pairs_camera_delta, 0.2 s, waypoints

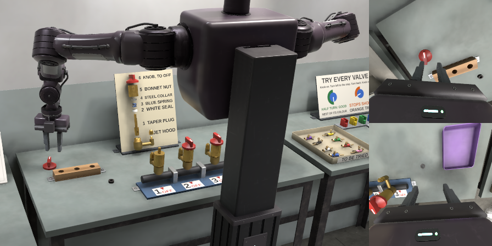R 250 10 1884, -6 92 40, 90 -12 42, 64. L -462 87 1786, -6 92 40, 100 7 -2, 32. Base. Camera 896, 6 -92 -40

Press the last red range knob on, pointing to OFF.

R: position x=+0 y=+0 z=+0 rotation rx=-0.1 ry=+0.0 rz=+0.1 | L: position x=-15 y=+3 z=+3 rotation rx=+0.5 ry=-8.4 rz=-3.3 | base forward=+0 left=+0 turn_left=+0.0
